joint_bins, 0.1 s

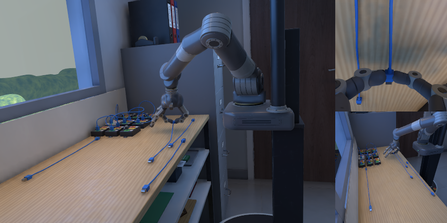R joints -81 56 -89 136 -106 -58 139, 443 -16 39, 11 -27 -96, 98 20 6, 9, tips 0 -20 157, 30 111 167, 0 12 160, -30 109 168. Torso joints 711. Base. Camera -11 1330 378, 33 -92 -19, -94 -32 -9

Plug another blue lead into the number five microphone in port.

134 114 126 120 124 117 107 0 128 129 128 128 126 129 128 127 127 128 126 129 128 128 128 128
